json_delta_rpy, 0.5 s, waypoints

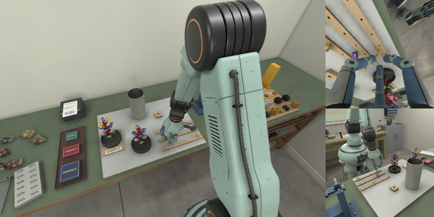R 358 -105 74, 3 15 -99, -22 96 14, 20, tips 0 -18 147, 16 9 146, -15 9 146. Base. Camera 37 164 736, 56 -40 -73, -58 -82 0

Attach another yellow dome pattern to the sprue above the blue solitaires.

{"arm": {"position": {"x": -1.2, "y": 1.9, "z": -29.5}, "rotation": {"roll": -0.4, "pitch": 0.3, "yaw": -1.0}, "index": {"index_x": 0.1, "index_y": 0.0, "index_z": 0.0}, "middle": {"middle_x": 0.0, "middle_y": 0.1, "middle_z": 0.0}}, "base": {"forward": 0.0, "left": -0.1, "turn_left": 0.0}}
